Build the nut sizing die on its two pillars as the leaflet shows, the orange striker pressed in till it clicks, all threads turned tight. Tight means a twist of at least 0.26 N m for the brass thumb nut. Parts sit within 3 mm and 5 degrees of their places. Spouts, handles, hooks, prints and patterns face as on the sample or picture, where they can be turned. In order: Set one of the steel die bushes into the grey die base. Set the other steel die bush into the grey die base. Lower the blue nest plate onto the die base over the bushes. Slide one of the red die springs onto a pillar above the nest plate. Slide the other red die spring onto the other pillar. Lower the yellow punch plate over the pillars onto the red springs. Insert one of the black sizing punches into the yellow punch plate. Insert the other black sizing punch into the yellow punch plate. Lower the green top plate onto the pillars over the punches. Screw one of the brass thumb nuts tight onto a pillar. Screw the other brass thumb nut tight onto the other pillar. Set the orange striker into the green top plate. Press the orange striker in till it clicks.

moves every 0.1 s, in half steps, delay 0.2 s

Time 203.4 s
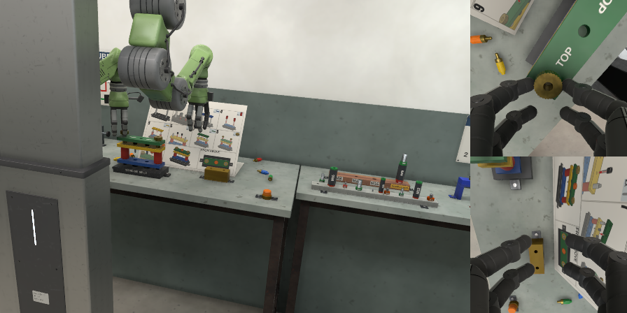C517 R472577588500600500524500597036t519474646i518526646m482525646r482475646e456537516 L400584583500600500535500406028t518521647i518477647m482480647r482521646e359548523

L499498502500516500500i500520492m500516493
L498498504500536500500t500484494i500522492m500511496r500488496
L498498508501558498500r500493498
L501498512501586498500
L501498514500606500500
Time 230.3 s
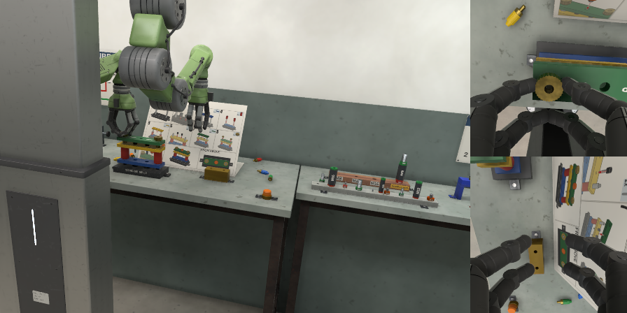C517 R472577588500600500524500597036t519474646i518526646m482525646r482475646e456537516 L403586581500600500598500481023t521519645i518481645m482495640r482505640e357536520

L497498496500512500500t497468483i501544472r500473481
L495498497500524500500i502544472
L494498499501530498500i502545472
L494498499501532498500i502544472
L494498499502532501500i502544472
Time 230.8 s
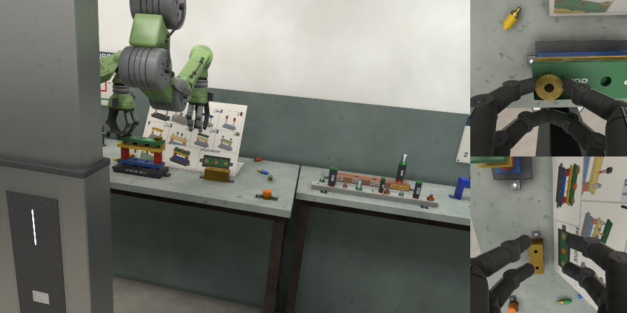C517 R472577588500600500524500597036t519474646i518526646m482525646r482475646e456537516 L403586581500600499596500471023t520519645i518481645m482495640r482505640e357536520

Re499498502 L496498500502530501500i502544472e502506501
L497498501500520500500i502544472
L498498499i502545472
Li502545472
Li502544472
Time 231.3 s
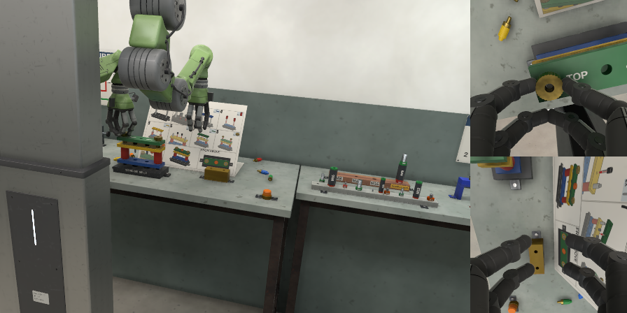C517 R472577588500600500524500597036t519474646i518526646m482525646r482475646e456537516 L402586581500600500588500452023t520519645i518481645m482495640r482505640e357536520

L497498496500500500500t499468483i502544472
Li502544472
Li502544472
Li503543473
R499500497t500499500m500501500r500499500 Lt499472486i502538478m500524485r500476485
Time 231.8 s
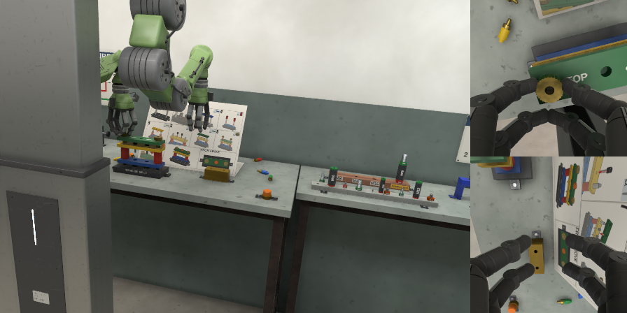C517 R472577588500600500524500597036t519474646i518526646m482525646r482475646e456537516 L402586582500600500588500452022t519519645i518482645m482495640r482505640e357536520

R513504489500496500500 L497498494t500488496i501518494m500511495r500489495
R529510475500488500500 L496498491500502500500t500501500i500500501m500499500r500501500
R555518457500482500500 Lt500501500i500499500m500498500r500502500
R578526442500478500500 L498498492500502500500t499501500i500499500m500497500r500503500
R596532431500476500500 L498488495t499501499i500499499
R599534428500474500500 L496474498t500503499i500497499m500496500r500504500e504498505
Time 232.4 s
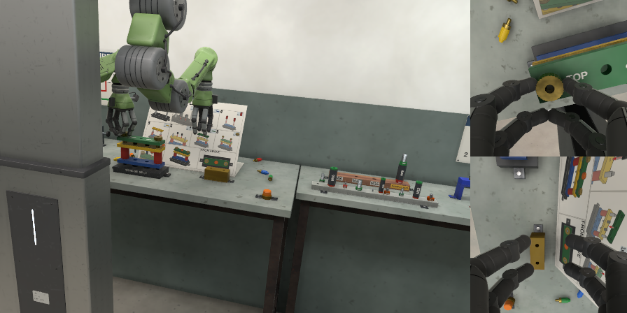C517 R478579584500600500516500599037t519473646i518526646m482526646r482474646e457538513 L402586581500600500587500451027t520522646i518479647m482493641r482507641e357536520

R602536427498472499500 L489470517500488500500t500503499m500497500r500503500e509498514
R602536427499472497500 L478476538500474500500i500498500m500492502r500508502e513496523
R601534429499472497500 L465476563500462500500t499500501i500498501m500489504r500511504e517492536
R602536427499472497500 L452474583500454500500t499500501m500488504r500512504
R602538427498474499500 L438472587500448500500m500491503r500509503
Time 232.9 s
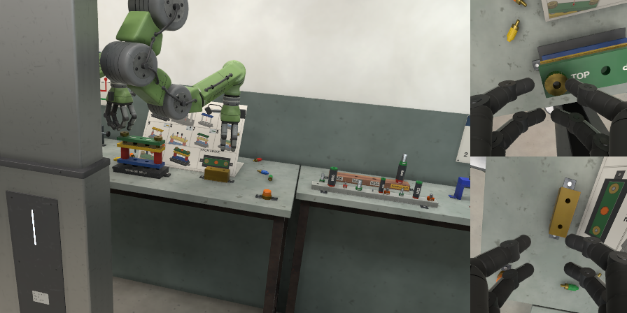C517 R504588566499600500493500600037t519473646i518526646m482526646r482474646e459540506 L400581585500600500591500458033t519525645i518476646m482488642r482511641e358535522

R602538427498476499500e534500504 L426474581500444500500m500494502r500506502
R597542432499478497500e538500504 L412480564502444501500r500504501
R591544435499480497500 L400488549501444503500m500498501
R570544449499486497500 L395496532501448503500
R545536467 L396502522502454501500m500499500
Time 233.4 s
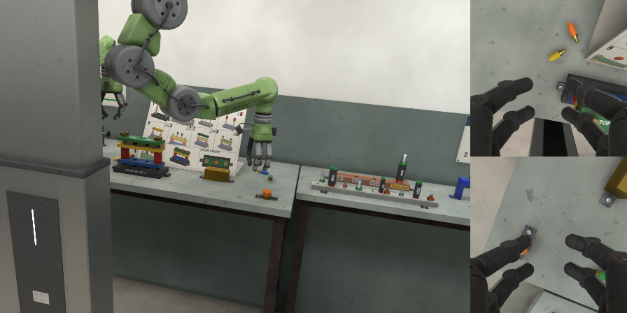C517 R530598548499600500470499595037t519473646i518526646m482526646r482474646e466541506 L383574605501600499600499503035t518525646i518475646m482476646r482524646e360532534

R520524483 L417510512502468501500
R506508494 L444516507501480503500
L471514503
hold
L499500497500500500500
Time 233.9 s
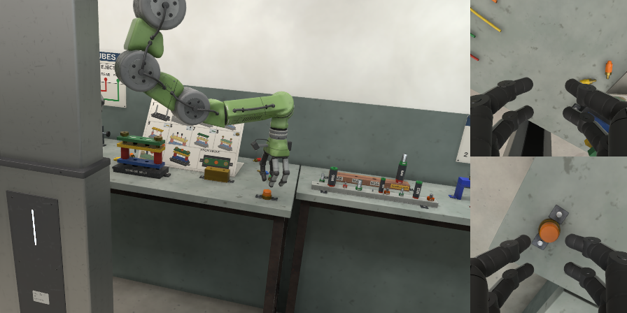C517 R541607540499600500464500593037t519473646i518526646m482526646r482474646e472543506 L361576611501600500593500537035t518525646i518475646m482475647r482525646e356533537

hold
R500500500
R500510500
R500524500500498500500
R500532500
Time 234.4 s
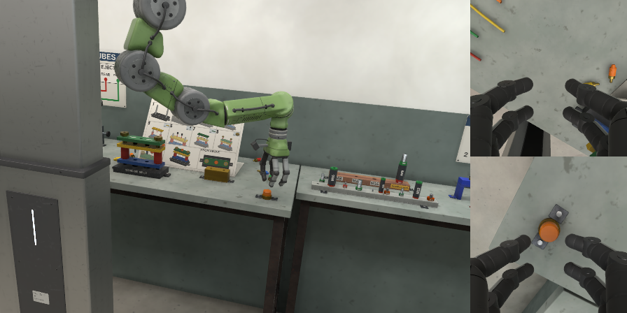C517 R541607540500600500464500593037t519473646i518526646m482526646r482474646e472543507 L360577611500600500592500538035t518525646i518475646m482474647r482525646e356534537

R500534500
R500528500 L498498499
R498522499
R496512498
R499504497
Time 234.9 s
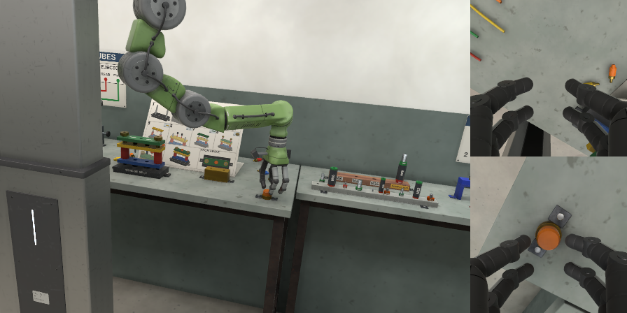C517 R542614540500600500464500593037t519473646i518526646m482526646r482474646e473545507 L360577611500600500592500538035t518525646i518475646m482474647r482525646e356534537

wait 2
Rt500501500i500499500m500499500r500501500
Rt500507500i500493500m500493500r500506500
Rt500512500i500488500m500489500r500511500
Rt500511500i500489500m500489500r500511500
Rt500505499i500492498m500492498r500508498
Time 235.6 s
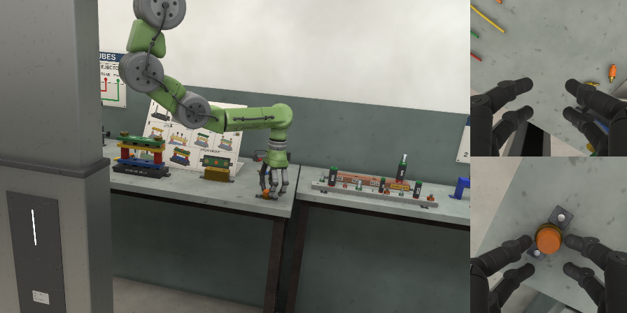C517 R542616540500600500464500593031t519477646i518523646m482523646r482477646e473546507 L360577611500600500592500538035t518525646i518475646m482474647r482525646e356534537

Rt500513494i500479491m500483492r500517492
Rt500521489i500467482m500473485r500526485
Rt500523488i500467482m500475486r500525486
Rt500526488i500464481m500480489r500520489
Ri500465482r500520490
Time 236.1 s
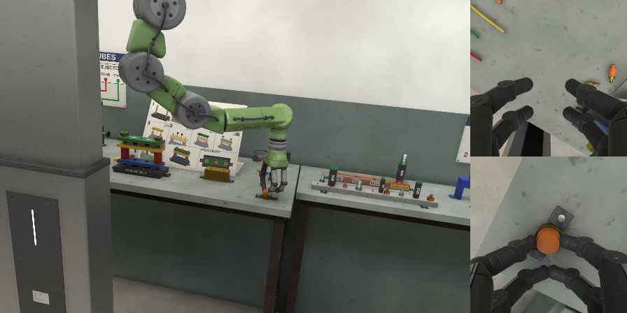C517 R542616540500600500464500593021t519481646i518519646m482505641r482494641e473546507 L360577612500600500592500538035t518525646i518475646m482474647r482525646e356534537

hold
Rm500480489
hold
R498496499
R495482502
R488464510500498500500
R467452532500494500500
R444446554500490500500
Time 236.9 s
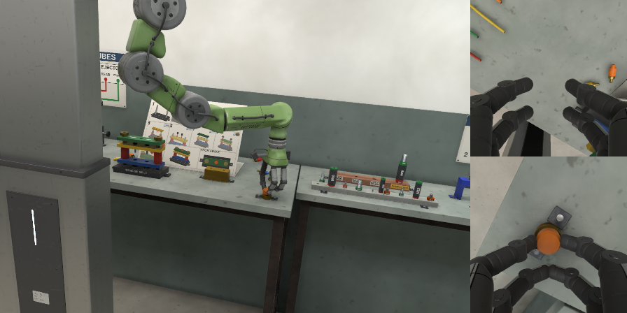C517 R541614541500600500463500593021t519482646i518519646m482505642r482495642e472545507 L360577612500600500592500538035t518525646i518475646m482474647r482525646e356534537

R429444569500488500500
R425440573502486501500
R423438577502484501500
R423438577502482501500e485474515 Le500502500
R422438574501482503500
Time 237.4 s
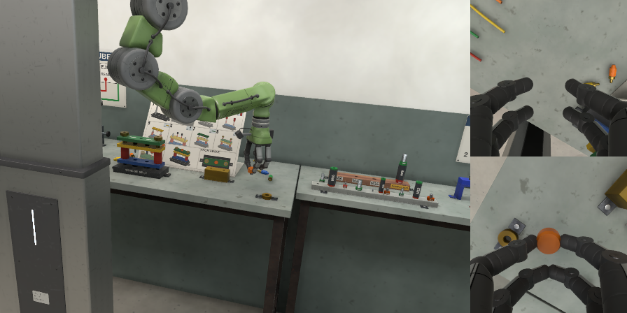C517 R526600556500600500454500589021t519482646i518519646m482505642r482495642e466543508 L359577612500600500592500538035t518525646i518475646m482474647r482525646e356534537

R420440573501480503500
R413444570499478502500
R407448564500478500500
R399452558502480501500
R396456551501480503500
